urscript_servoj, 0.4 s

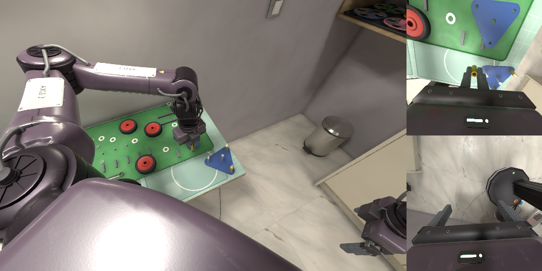R joints 128 68 -136 128 -73 4 69, 365 -290 972, 0 0 -100, -97 25 0, 110. L joints 90 62 -102 119 -79 -6 30, 394 252 925, 0 0 -100, 90 -44 0, 13. Torso joints 770. Base. Head 30 54. Camera 118 37 1472, 51 29 -81, 50 -87 0
servoj([2.2287, 1.1802, -2.3803, 2.2275, -1.2752, 0.0751, 1.2108]) # right
rq_move(0) # right
servoj([1.5675, 1.0841, -1.7877, 2.0721, -1.3740, -0.1111, 0.5193]) # left
rq_move(226) # left
set_torso([0.770])
set_base([0.000, 0.000, 0.0000])
set_head([0.5248, 0.9428])

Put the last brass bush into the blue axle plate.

servoj([2.2327, 1.1811, -2.3813, 2.2315, -1.2765, 0.0759, 1.2135]) # right
servoj([1.6506, 0.8205, -1.9190, 1.9835, -1.2752, -0.0708, 0.6848]) # left
rq_move(255) # left
set_head([0.5231, 0.9418])
